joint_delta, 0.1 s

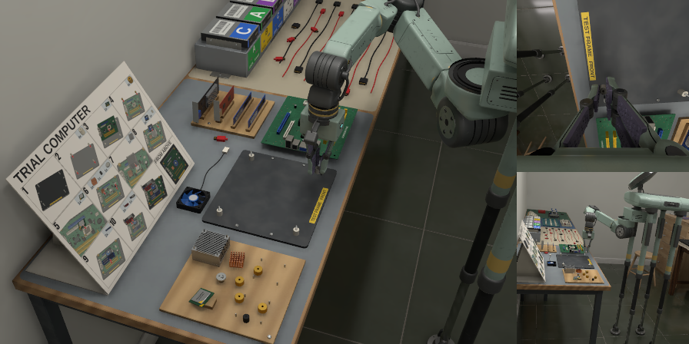R joints 58 103 -75 139 -71 89 -4, 523 74 64, 0 0 -100, 100 -8 0, 10. Torso joints 601. Base. Camera 302 1089 936, 26 -71 -65, -94 -33 -1

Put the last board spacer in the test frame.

R559483497510488512449498 B500500500
